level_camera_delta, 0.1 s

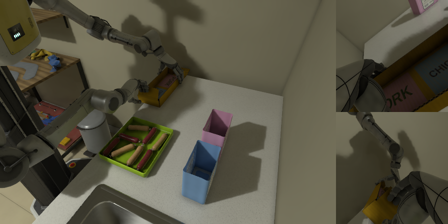R -135 538 763, 38 80 46, 27 -57 78, 38, tips 14 23 134, 25 77 135, 6 78 135, -11 79 132. L -2 585 987, 0 100 0, -90 0 43, 104, tips 9 11 131, 24 -122 129, 6 -118 132, -11 -118 128. Base. Camera 607, -1 64 77, 100 1 0

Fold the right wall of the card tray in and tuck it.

R514504526499500500501t499501500i500501500m500500500r500500500 L497512498500501500495t499490502i501510504m500503501r500500501 B500500500
